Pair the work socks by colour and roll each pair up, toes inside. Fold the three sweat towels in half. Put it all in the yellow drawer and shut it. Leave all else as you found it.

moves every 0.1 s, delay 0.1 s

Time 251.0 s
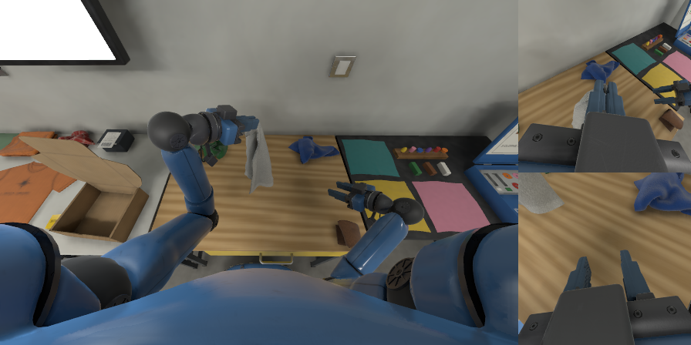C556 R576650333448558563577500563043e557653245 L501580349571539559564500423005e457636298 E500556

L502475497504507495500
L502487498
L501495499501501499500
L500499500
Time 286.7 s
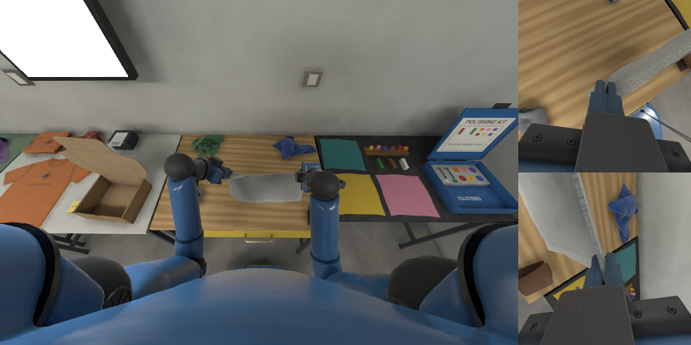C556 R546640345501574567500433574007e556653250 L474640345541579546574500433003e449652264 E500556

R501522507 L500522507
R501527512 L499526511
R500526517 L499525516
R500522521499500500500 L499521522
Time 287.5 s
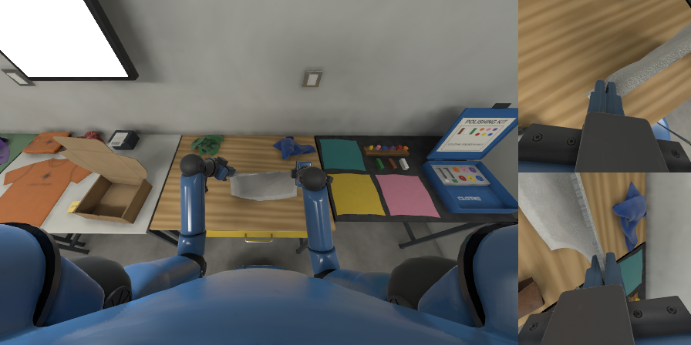C556 R546659361501576565501435576007e556653252 L474659361541579545574500433003e449652264 E500556

R501515528496500500500 L499515529499500502500
R501516528496500500500 L499515529499500502500
R500517528495500500500 L499516528499500502500
R500517527494500500500 L499517527498500502500
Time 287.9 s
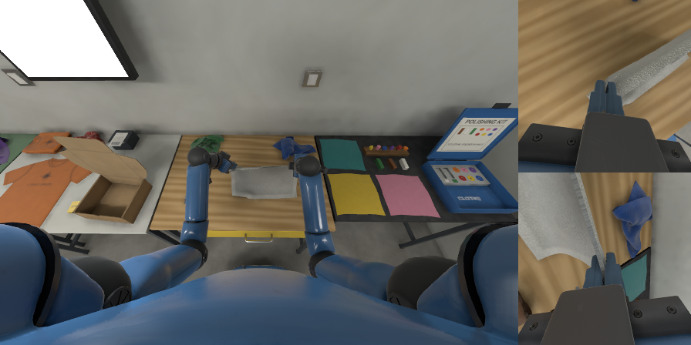C556 R546667375501581559501441581007e554650267 L474667375540581543574500432003e449648275 E500556

R501518527494500500500 L499518527498500503500
R501519526493500500500 L499519527498499503500
R501520525493500500500 L500520525497500503500
R501521523493500500500 L500521523497500503500
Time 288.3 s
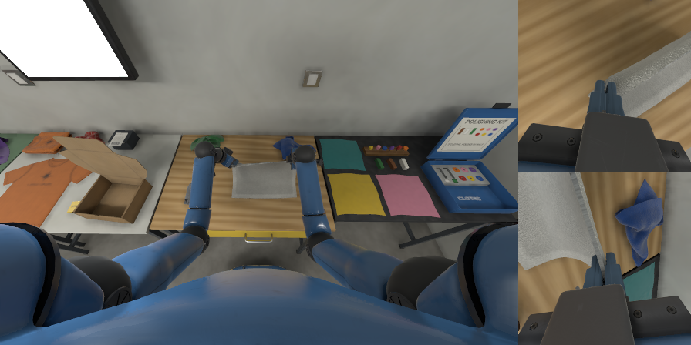C556 R546675385501586551501449586007e553647277 L474675385537583541574500433003e450646283 E500556

R501523521492500500500 L499522521497500504500
R501523519492500500500 L499523519497500505500
R501519514493500500500 L499519515497500504500
R501514509495500500500 L499514509498500503500
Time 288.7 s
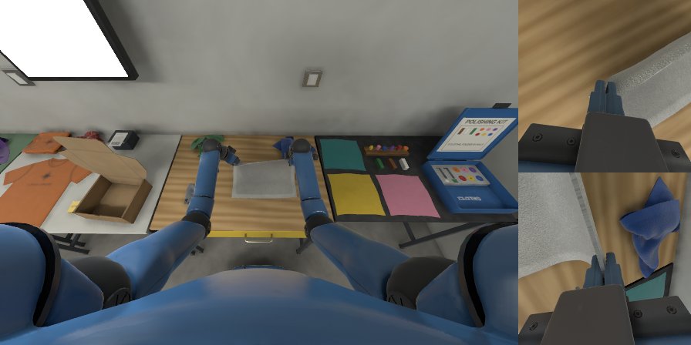C556 R546685394501591541501459591007e553641290 L474685394533587536574500432003e451640292 E500556

R501507504 L499507504
hold
hold
hold
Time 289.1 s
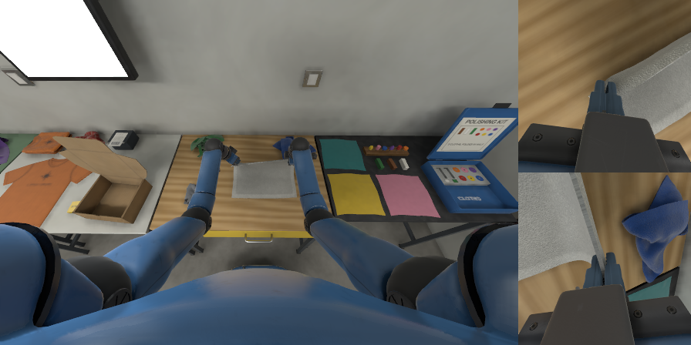C556 R546688396501593538501462593007e552639294 L474688396532588535574500433003e452638295 E500556

hold
hold
hold
R501500494502500500500 L499500494
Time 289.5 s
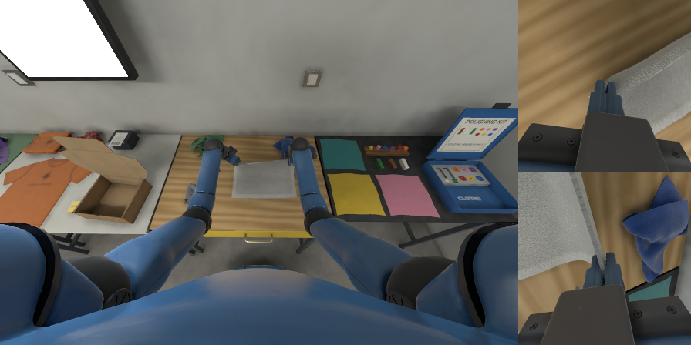C556 R546688396501593538501462593007e552639294 L474688396532588535574500433003e452638295 E500556

R500501487505500500500 L500501488499501501500
R500503480508500500500 L501503481499502501500
R500505475510500500500 L501504476499503501500
R500507474511500500500 L500507473499502501500
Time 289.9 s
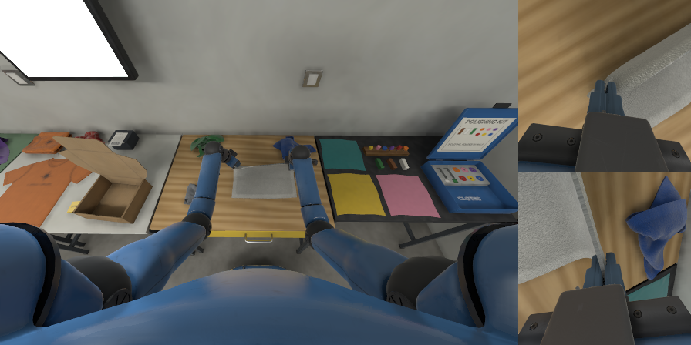C556 R546689389501589546501454589007e553644285 L475689390532589533573500431003e452641291 E500556

R500509475512500499500 L500509474499501501500
R500512476512500500500 L500512474
R500514477511500500500 L500514475499500501500
R500515478511500500500 L500515476499500501500
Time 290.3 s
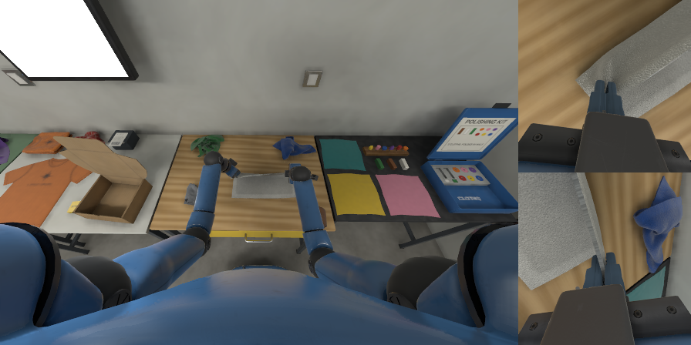C556 R546694379501580561501439580007e554651266 L475694378531589532572500430003e451646281 E500556

R500516479511500500500 L499516476499500502500
R500517479510500500500 L499518477498501502500
R500518480510500500500 L500519479
R501520482509500500500 L500520482498500502500
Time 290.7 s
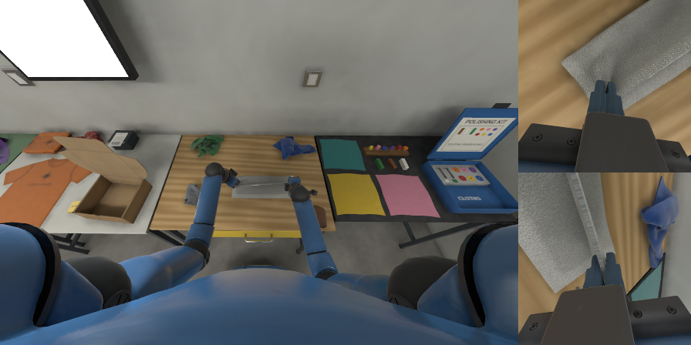C556 R546701369501569572500428569007e556653250 L475701368529591530571500430003e451649272 E500556

R500521485508500500500 L500521485497500503500
R500518490506500500500 L499518489
R500513494504500500500 L499512494499500502500
R500506498 L500507497
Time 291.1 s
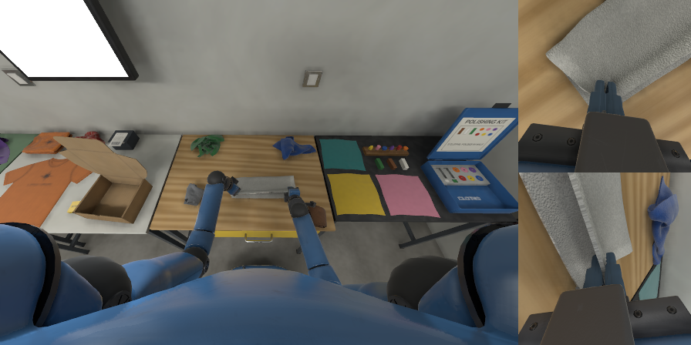C556 R546709364501561579500421561007e557653241 L474709362527592528572500430003e451651267 E500556

R501502499 L500502499
R501500500
L499501500499500500500
hold
hold
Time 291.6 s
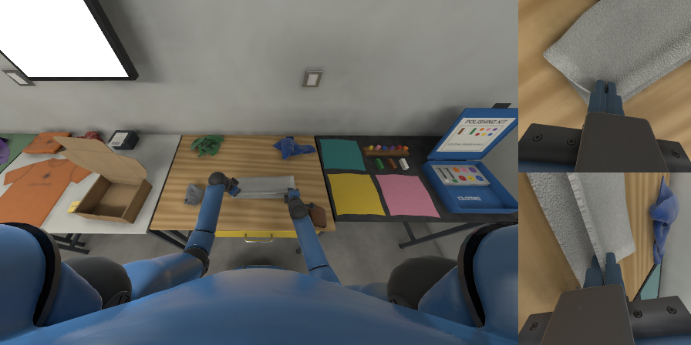C556 R546710363501560580500420560007e557653240 L475710362526593527572500430003e451651267 E500556

R500499502 L500501500500500500510
R500498503500500500513 L500501500500500500531
R500497503
R501496501500500500516 L499501499500500500538
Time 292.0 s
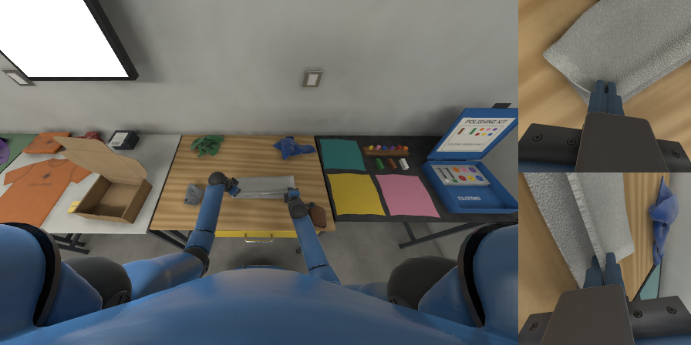C556 R546710364501560580500420560007e557653241 L475711362526593527572500430003e451651267 E500556

R501495496499500500500 L499499499
R500494489498500500510 L499493498500499500524
R499494480497500500500 L497488495
R500494473496500500500 L495484492500499500500
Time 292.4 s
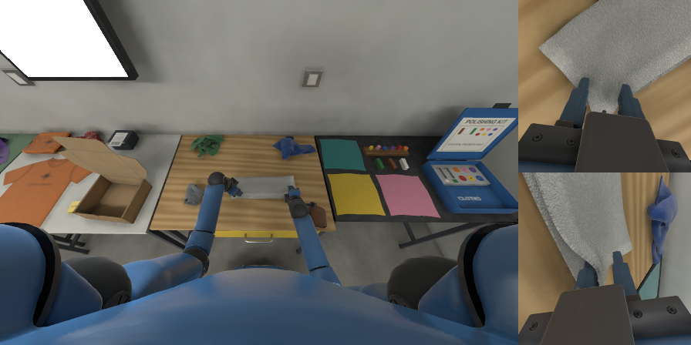C556 R546708360501562578500422562024e558653236 L474709361526593527572500431045e451651265 E500556

R500492475495501500500 L494481492500498500500
R500491482494501500508 L494481493500497500504
R500490491491503501500 L494483494501497500500
R500488497487505501506 L494483495501496499500
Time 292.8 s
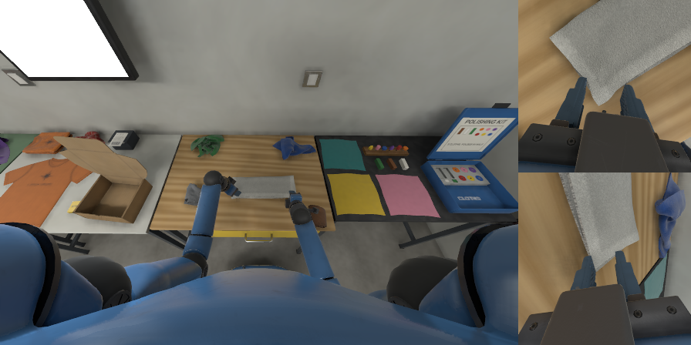C556 R546705352502567574501426567032e559652231 L472702359525593528574500433049e450652263 E500556

R500484500485506501500 L495483496501496499500
R500482501485507501507 L495484496500496499500
R500479503486507501500 L494483496501496499500
R499477504486506502500 L494483495501496500503
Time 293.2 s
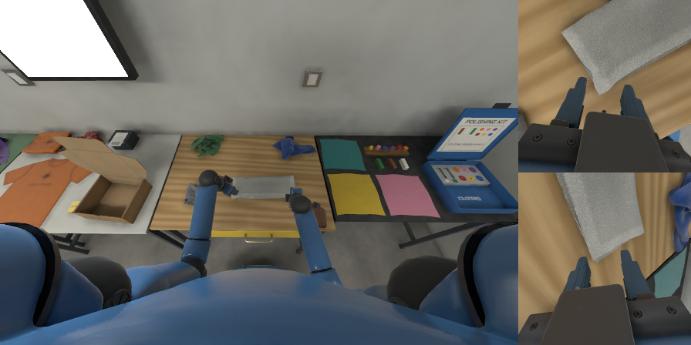C556 R546698351506581558509442581045e558653239 L469694356524592531578500438049e450652259 E500556

R499480505488505501500 L496486496500496500500
R500486505492503500500 L498491498500498499500
R500493503 L499496499
R501498500499501500503
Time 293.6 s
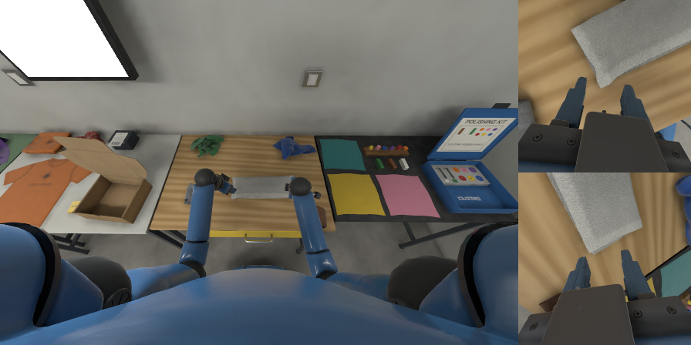C556 R545690353508590543516456589045e555653251 L467688355523591533581500442049e449653257 E500556

hold
L500499500
R500500500
hold
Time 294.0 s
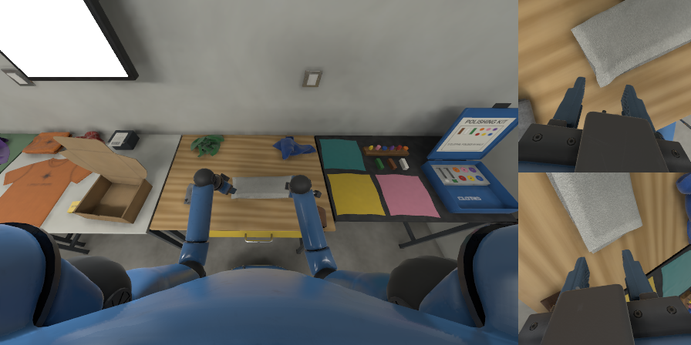C556 R546689353509590542517457589048e555653252 L467688355524591533581500442052e449653258 E500556

hold
hold
hold
hold
hold
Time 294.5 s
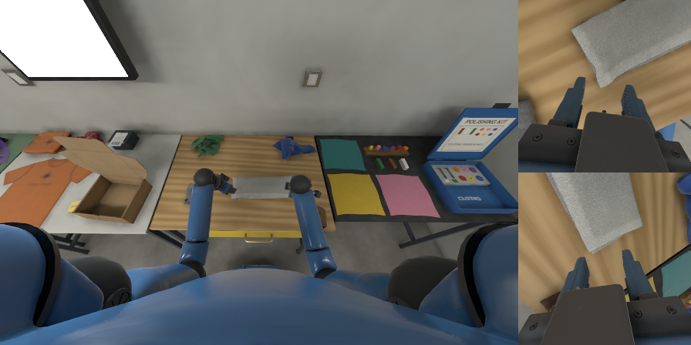C556 R546689353509590542517457589048e555653252 L467688355524591533581500442052e449653258 E500556

L499500499
hold
hold
hold
R503498500500503502500 L499498500501499500500
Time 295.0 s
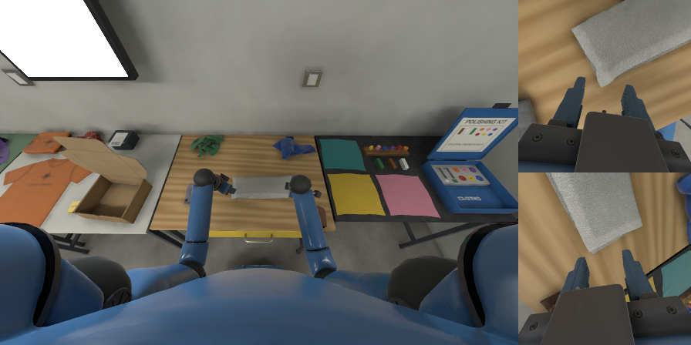C556 R546689353509590542517457589048e555653252 L467688354524591533581500442052e449653257 E500556

R506496501500508503500 L497496501502498499500
R509494501500513504500 L495494501502498499500
R512493501500516506500 L494493501503498499500
R513493502499517507500 L493492501503498498500
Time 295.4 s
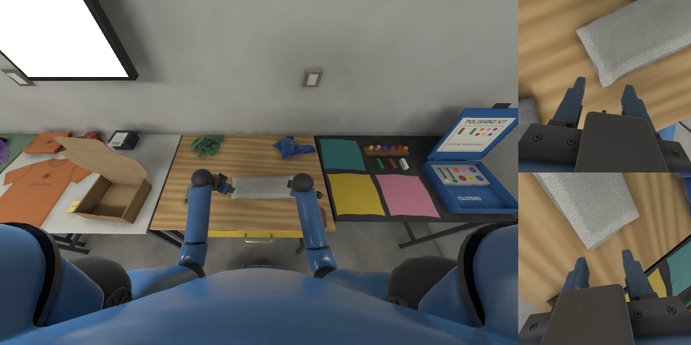C556 R550687353510591540535459584048e555653253 L465686355524590537583501444052e449653256 E500556

R513493501499517506500 L493492501503498498500
R513493501500517506500 L494493502504498498500
R513493502500517506500 L494493502504498498497
R513493502500518506500 L493492501503497498500
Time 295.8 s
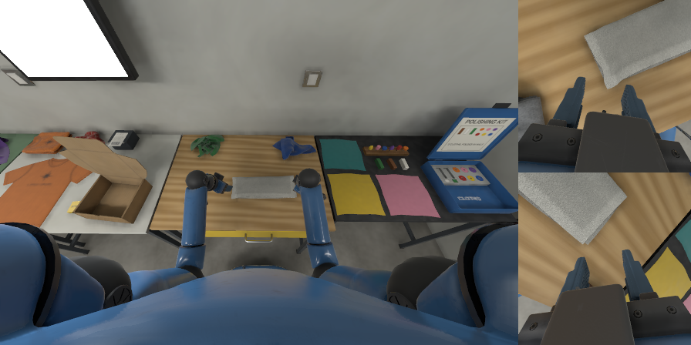C556 R555684354511592537557464574048e556653255 L462683355526587542584501446052e449653254 E500556

R512493502500518506503 L493492502503497498500
R512493501499517506500 L494492502503498498500
R512493502499517506500 L494493502503498498500
R511493502500517506500 L494493501503498499500
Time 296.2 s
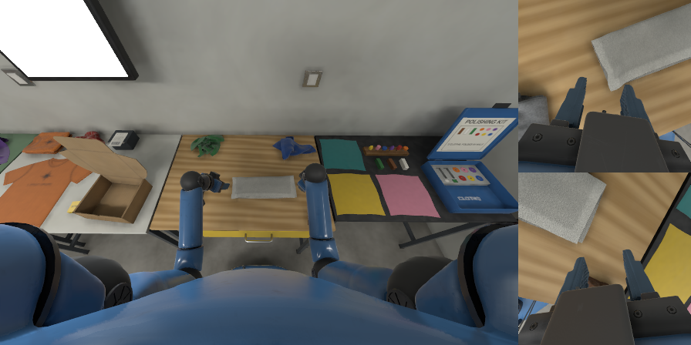C556 R560681355512594533578471555051e556652259 L459679356527584547586500450049e448653253 E500556

R511494502500517506500 L494493501503498499500
R511493502500517506500 L494493502504497498500
R511493502499517506500 L494493502504497498500
R511493502500517506500 L495492502503498498500
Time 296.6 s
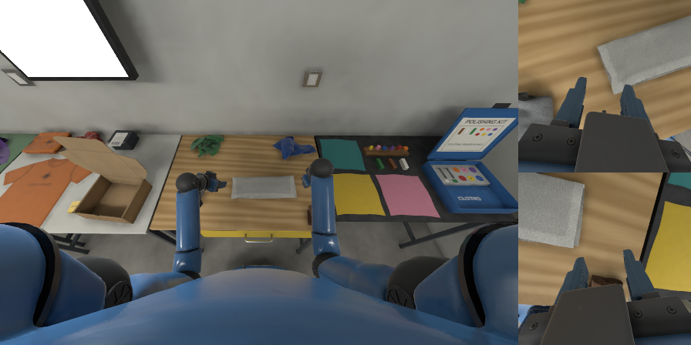C556 R565678356511595530592479532051e557652263 L457677357527581552588501453049e448653251 E500556

R511494503500518506500 L495492502503498498500
R510494503500518506500 L494493502503498498500
R509494502499517506500 L495493502503498498497
R509494503500517506500 L495493502503498499500
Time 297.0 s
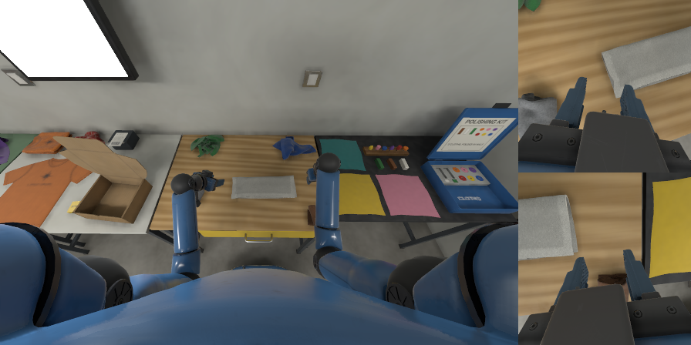C556 R570676357510596527599488506051e558651267 L454673358528578556590500456049e448653250 E500556

R510494503501517505503 L495494502503498499500
R510493503501518505500 L495493502504498499500
R509493503501518505500 L495493502504498499500
R509494503500518504500 L495493501503498499500
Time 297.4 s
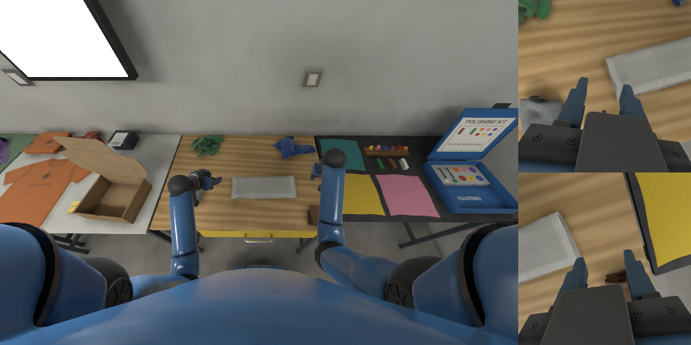C556 R574673358509596525598496479054e560650271 L452670359527574561591501459046e448653249 E500556

R510494503500518504500 L495493502503498499500
R510494504501517505500 L495493503503498499500
R509494504501517505500 L495493503503498499497
R509494504501518504500 L495493502503498499497
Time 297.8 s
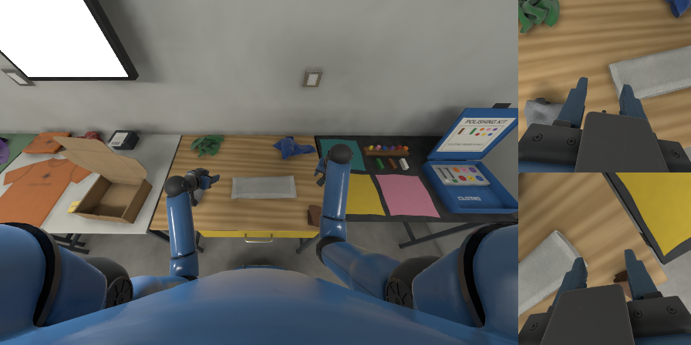C556 R578670360509597524588504453054e561648274 L450667360526571565592501462046e448653248 E500556

R508494504501518504500 L495493502503498498500
R508494504501517505500 L495493502503498498500
R509494504501517505500 L495494503503498499500
R509494504501518505500 L495494503503499499500
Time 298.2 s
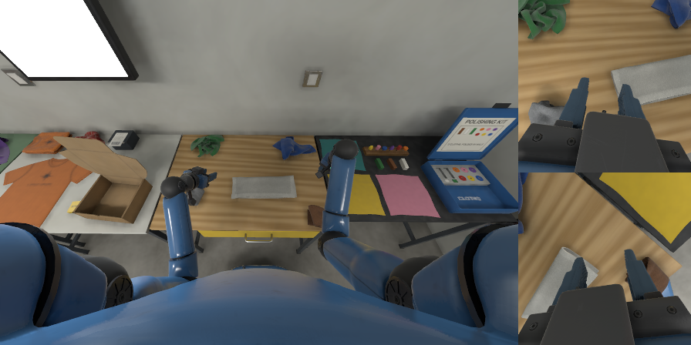C556 R582668362508597523572510431054e563647278 L448664361526567569594501465043e449653247 E500556

R508494504501518505503 L496493503504499499500
R508494505501518504500 L496493503504498499500
R508495504501518504500 L496494502503498499500
R508494504501517505500 L495494502503498499500
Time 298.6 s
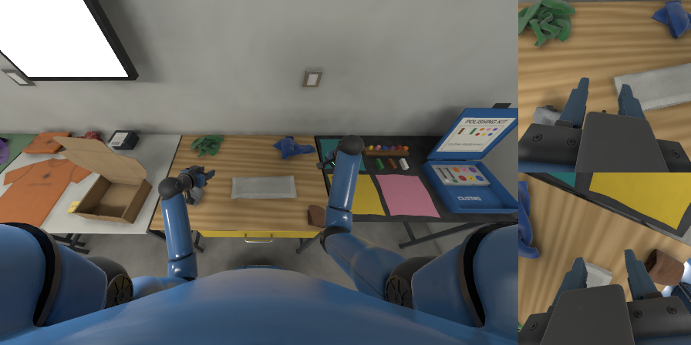C556 R586665364508597522545516412056e566645282 L445661363525562574594501467043e449653247 E500556

R507494505501517505500 L495493503503498499497
R507495505500518504500 L496493503503498499500
R508495505500518504500 L496494503503498499500
R508494505501517505500 L496494503503498499500
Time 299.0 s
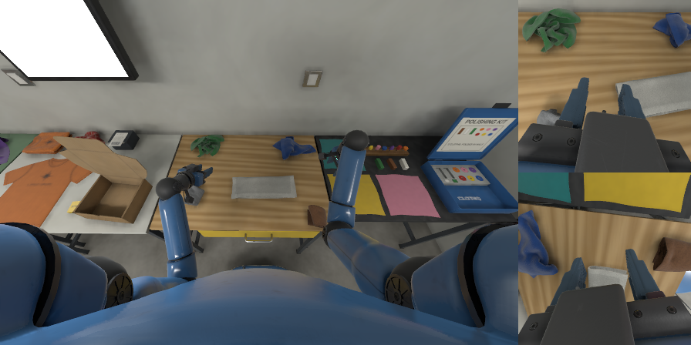C556 R589663366507598521522519404057e567643285 L444659364524559577595501470043e449653247 E500556

R507494505501517505500 L496494503503498499500
R506494506501518505500 L496494503503498499500
R506495505501517504500 L497494503503498499500
R505496504501513503500 L497495502503499499500
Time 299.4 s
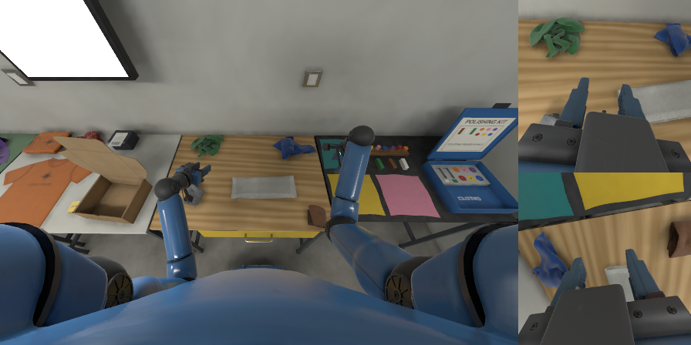C556 R593660369505598521491521403057e570641289 L442656365522555581596501473043e449653247 E500556

R503497503501509502500 L498497501
R501499501500505501500
L500499500
hold
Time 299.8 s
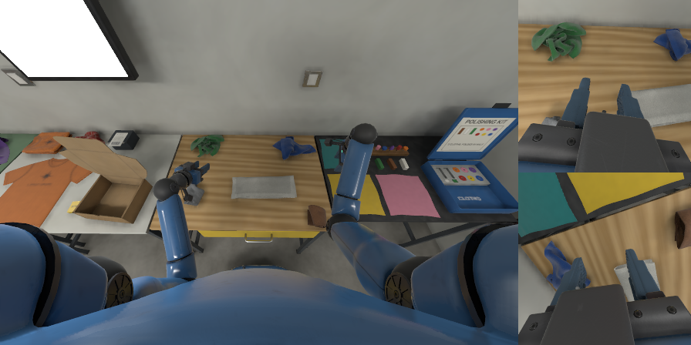C556 R594660369505598520482521404057e570640290 L441655366522553582596500473040e449653246 E500556

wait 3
B502500503
B507500512
B514499524
B521499535
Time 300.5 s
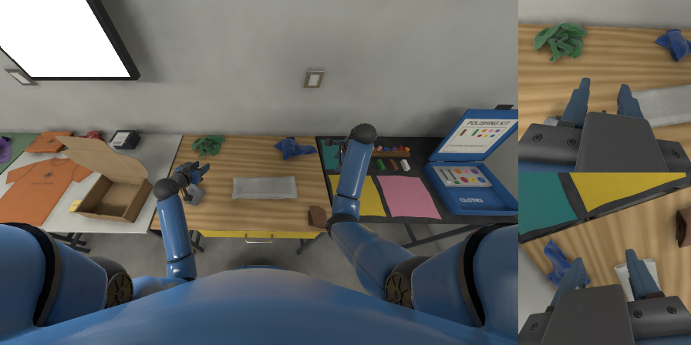C556 R593660370504598521482521404057e570640291 L441655366522553582596501473040e448653248 E500556

B526499544
B530499551
B532499554
B532499554
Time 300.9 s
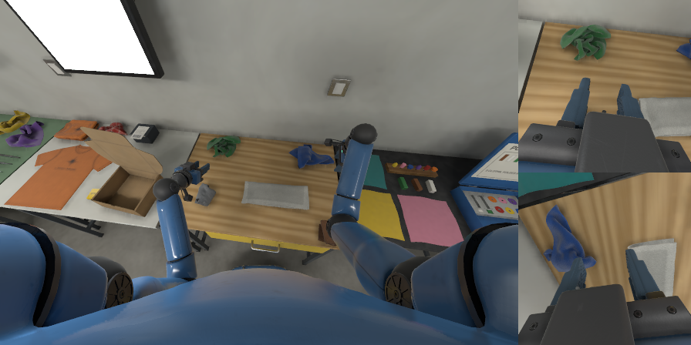C556 R593660369504598520482521404057e570640290 L441655366522553582596501473040e448653246 E500556

B529500551
B525500545
B520499536
B514499525
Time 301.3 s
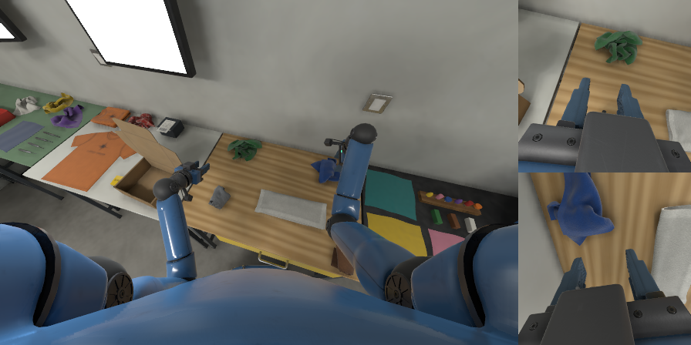C556 R593660369505598520482521404057e570640289 L441655365523554581596500473040e448653246 E500556

B507500513
hold
hold
hold
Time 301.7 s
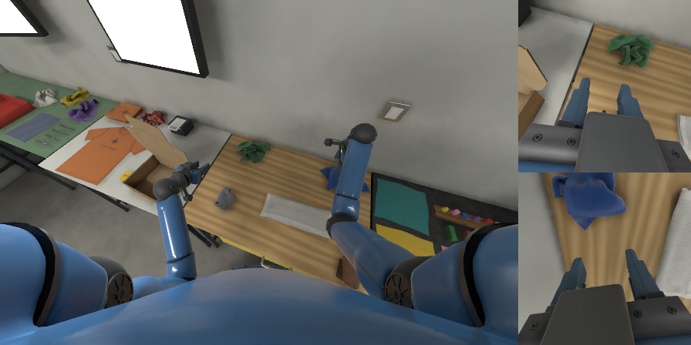C556 R593660369505598520482521404057e570640289 L441655365523554581596500473040e449653246 E500556

hold
hold
hold
R500502500 L500502500
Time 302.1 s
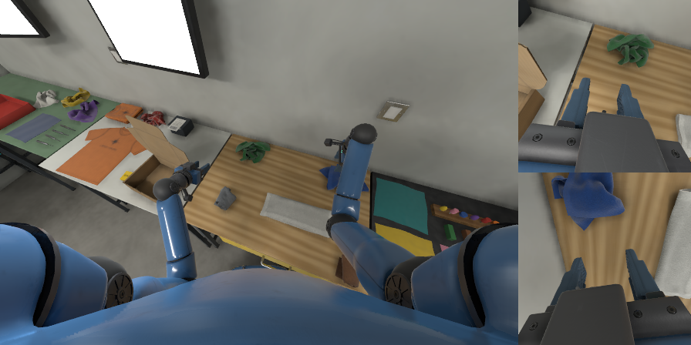C556 R593660369505598520482521404057e570640290 L441655366523553582596501473040e449653247 E500556

R500507499e500508500 L500507499e500508500
R500514499e500516501 L500514499e500516501
R500520499e500520500 L500520500e500520500
R500525501e499521498 L500525501e501520498
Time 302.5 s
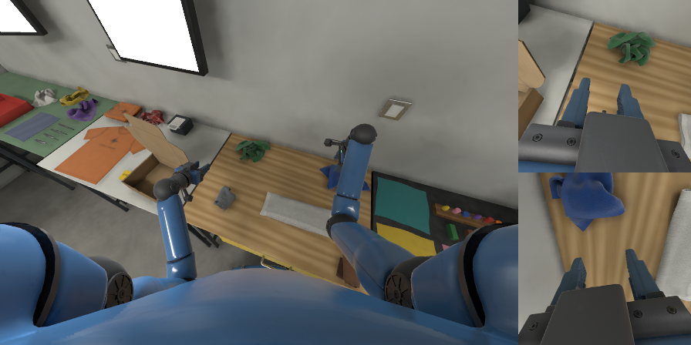C556 R593660369505598520482521404057e570640290 L441655366523553582596500473040e449653247 E500556

R500525501e499521498 L500525500e501520498
R500521500e500520500 L500520500e500520499
R500518499e500520500 L500518499e500520500
R500518499e500520500 L500518499e500520500
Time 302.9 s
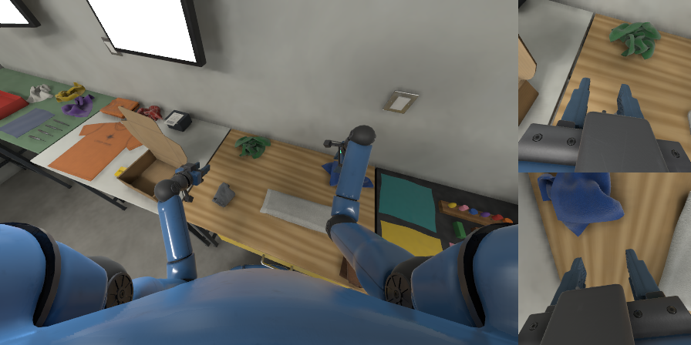C556 R593662369505598520482521404057e570641289 L441657366523553581596500473040e449653246 E500556

R500519500e500520500 L500519500e500520500
R500519500e500520500 L500519500e500520501
R500519500e500520501 L500519500e500520500
R500519500e500520501 L500519500e500520500
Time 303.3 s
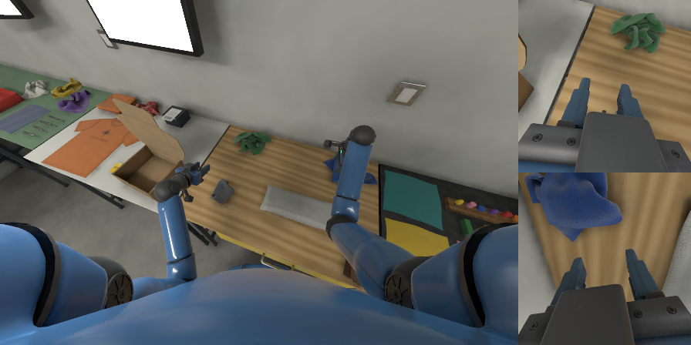C556 R593662369505598520482521404057e570641289 L441657366523553582596500473040e449653246 E500556

R500516500e500519502 L500516500e500520502
R500510500e501515503 L500510500e499516503
hold
hold
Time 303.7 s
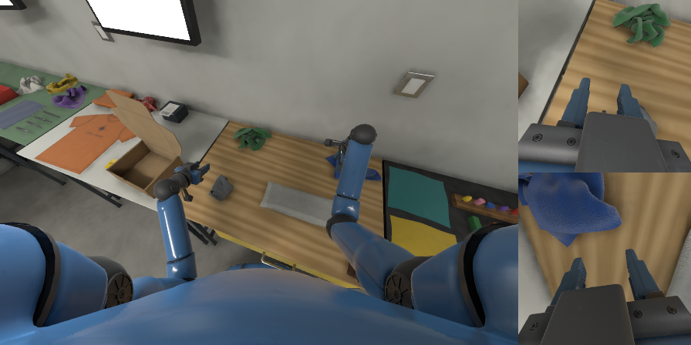C556 R593660369505598520482521404057e570640290 L441655366522553582596500473040e449653246 E500556

hold
hold
hold
R504502509498502500500
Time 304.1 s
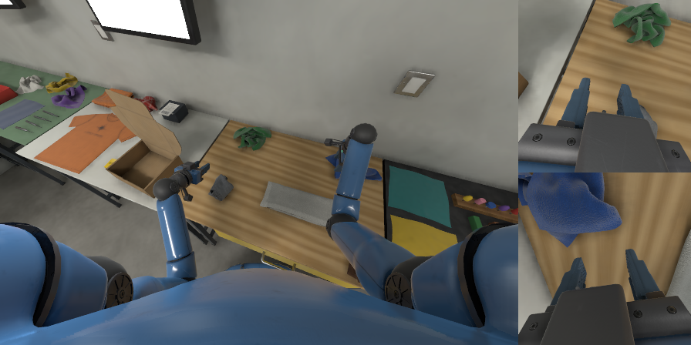C556 R593660369505598520482521404057e570640290 L441655366523553582596500473040e449653247 E500556

R508504519496504501500
R512507528495506502500 L500500500
R514510533494508502500
R513512532493508502500
